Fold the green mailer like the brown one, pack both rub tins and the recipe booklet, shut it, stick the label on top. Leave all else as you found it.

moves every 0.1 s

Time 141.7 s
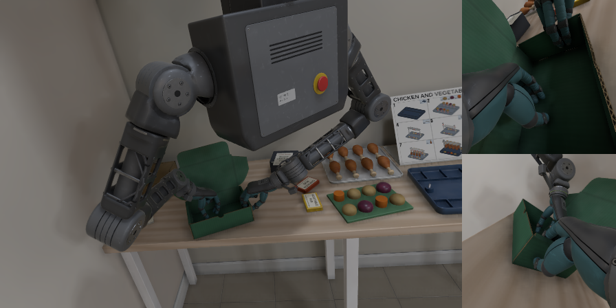C526 R492667469462592503408462507005t515544621i523562625m507567627r490543557e610593493 L452671476500600500423500436025t515474624i523434625m506434625r490460566e419596378

R498507500499500489500t503503499
R498506500500500489500t503504499r500500499
R499505499500500489500 Li501500500
Rt502505498
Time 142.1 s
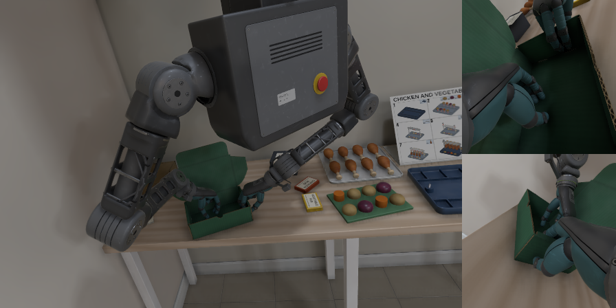C526 R491669469475597503404475508006t516545621i524563625m507568627r490543554e604594500 L452671476500600500423500436024t515473624i523434625m506434625r490460566e419596378

R501504499500499496500
Rm500493498
Rt502504499i499493498
R502504499500500498500
R502506499500500496500
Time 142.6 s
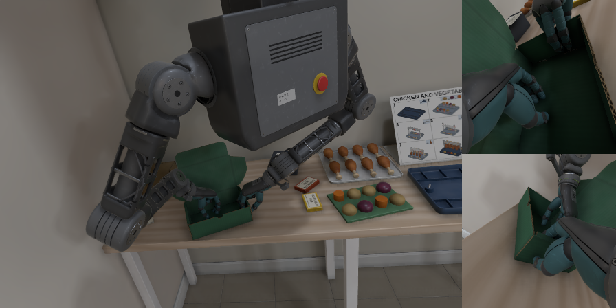C526 R491669469477597502403476508006t516545621i524563625m507569627r490542554e603593501 L452671476500600500423500436024t515473624i524434625m506434625r490460566e419596378

R501507499500500495500
R501508500499500494500
R501508500499499495500t501502499
R501507500500499496500 Li499500500
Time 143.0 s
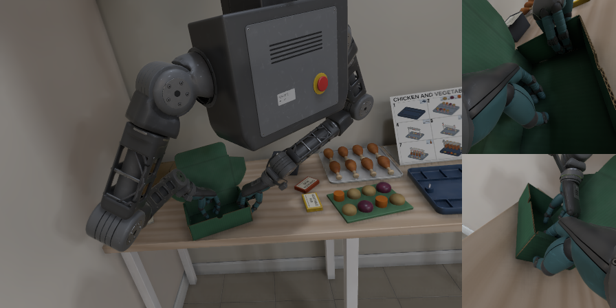C526 R491670469480598501402480508006t516546620i524564626m507570627r490542554e601594502 L452671476500600500423500436024t515473624i524434625m506434625r490460566e419596378

hold
Rt501503499m499491498
Ri498491497
Rt501504498
R501507499500499495500m499491497
R501508500500499494500 Li501500500
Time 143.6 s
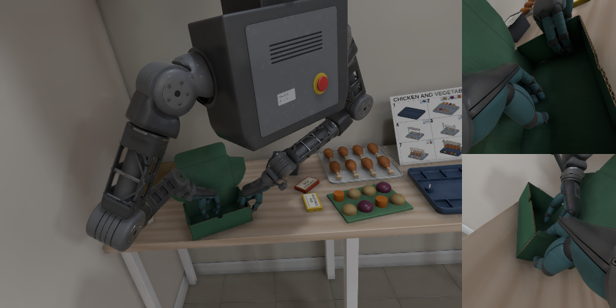C526 R491670469481598501402481508006t516546620i524564625m507570628r490542554e601594502 L452671476500600500423500436024t515473624i523434625m506434625r490460566e419596378

R501509500500500493500t502503499m499490497
R502510499501500493500t502505499i499489497m499488497 Lr500500501
Rt502506498i499488497m499487496
R502510499t500503499i499490497m498484494
